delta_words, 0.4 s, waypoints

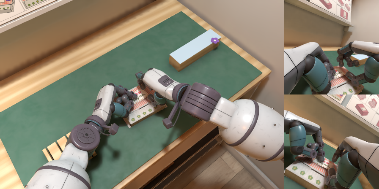R -1 726 471, -29 92 27, -54 -39 74, 10, tips 24 37 133, 26 79 135, 9 54 93. L -50 728 452, 67 61 42, 31 28 -91, 0, tips 30 -55 100, 26 -60 154, 9 -54 93. Base. Camera 1579, -2 84 54, 100 2 0

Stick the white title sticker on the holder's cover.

R right 9 near 3 tipaway 0t500500500i500500500m500500499 L right 1 down 8 tipnear 1t500500500i499501500m500500500 B500500500
